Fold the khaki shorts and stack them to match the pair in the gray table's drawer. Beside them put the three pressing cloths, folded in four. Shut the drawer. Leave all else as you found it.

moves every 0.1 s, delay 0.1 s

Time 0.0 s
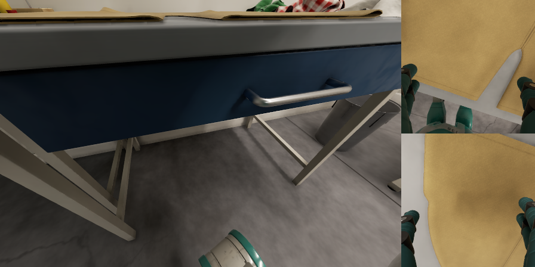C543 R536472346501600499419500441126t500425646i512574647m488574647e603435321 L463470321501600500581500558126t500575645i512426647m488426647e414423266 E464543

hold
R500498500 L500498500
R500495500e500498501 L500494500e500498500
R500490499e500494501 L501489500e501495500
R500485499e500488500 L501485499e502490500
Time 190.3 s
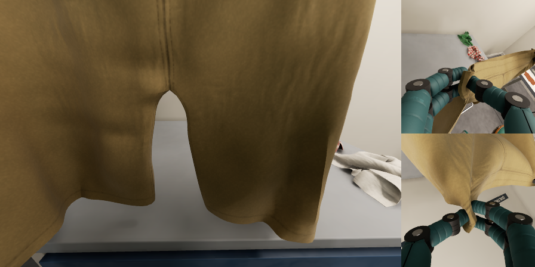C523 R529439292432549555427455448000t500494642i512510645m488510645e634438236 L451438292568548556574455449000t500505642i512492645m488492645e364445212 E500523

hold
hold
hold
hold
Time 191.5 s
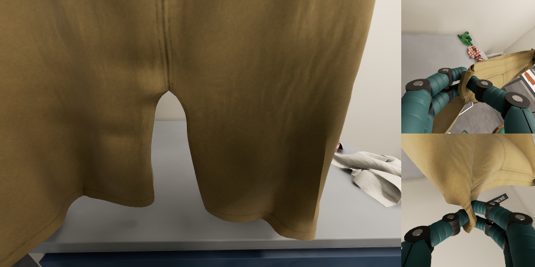C523 R529439292432549554427455448000t500494642i512510645m488510645e633438236 L451438292568548556574455449000t500505642i512492645m488492645e364445212 E500523

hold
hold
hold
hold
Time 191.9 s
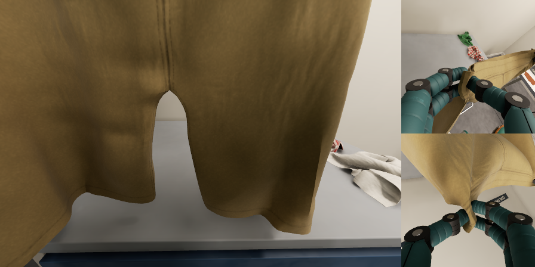C523 R529439292432549554427455448000t500494642i512510645m488510645e633438236 L451438292568548556574455449000t500505642i512492645m488492645e364445212 E500523

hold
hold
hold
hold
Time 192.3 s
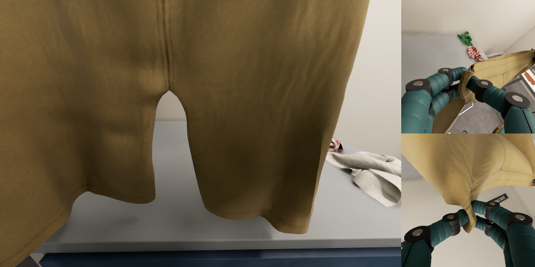C523 R529439292432549554427455448000t500494642i512510645m488510645e633438236 L451438292568548556574455449000t500505642i512492645m488492645e364445212 E500523

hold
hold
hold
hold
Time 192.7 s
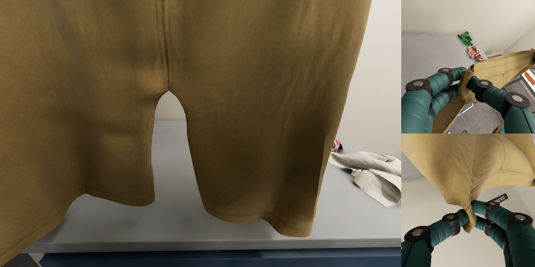C523 R529439292432549555427455448000t500494642i512510645m488510645e633438236 L451438292568548556574455449000t500505642i512492645m488492645e364445212 E500523

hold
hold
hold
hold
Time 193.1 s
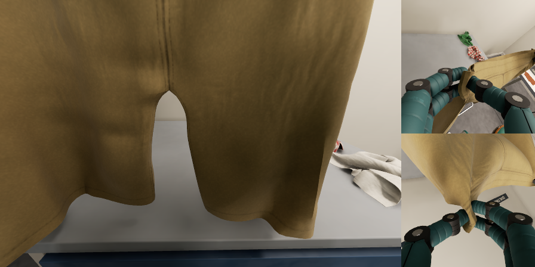C523 R529439292432549555427455448000t500494642i512510645m488510645e633438236 L451438292568548556574455449000t500505642i512492645m488492645e364445212 E500523

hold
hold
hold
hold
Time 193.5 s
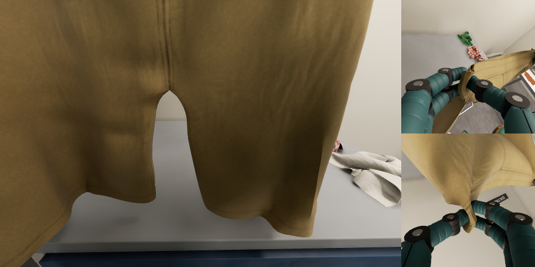C523 R529439292432549555427455448000t500494642i512510645m488510645e633438236 L451438292568548556574455449000t500505642i512492645m488492645e364445212 E500523

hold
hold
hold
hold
